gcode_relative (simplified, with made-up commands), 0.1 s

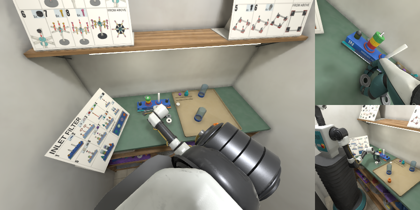R 432 -337 17, 0 0 -100, 88 -47 0, 34, tips 15 20 124, 24 69 125, 6 70 125, -10 41 61, -22 40 55. Base. Head -38 50. Camera 52 -51 720, 50 -39 -77, -62 -79 0

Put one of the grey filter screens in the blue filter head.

G91 G1 X0.4 Y0.0 Z6.2 A0.0 B0.0 C0.0 S19.7
